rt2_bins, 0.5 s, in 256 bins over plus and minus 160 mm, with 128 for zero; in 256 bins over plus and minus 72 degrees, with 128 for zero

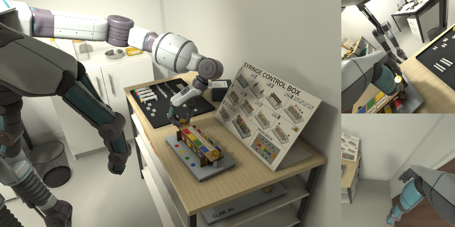R 591 -365 533, 0 0 -100, 100 0 0, 119, tips 21 -14 152, 30 130 154, 6 130 155. L 644 326 99, 1 1 -100, 93 38 1, 21, tips 23 -38 153, 34 -79 154, 9 -80 154. Base. Camera 770 -581 729, -16 82 -54, 99 15 -7

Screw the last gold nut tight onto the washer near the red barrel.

0 128 128 128 128 128 128 0 128 128 128 128 128 128 128 128 128 127 128 128 128 129 232 205 128 128 128 128 128 128 128 128 128 128 128 128
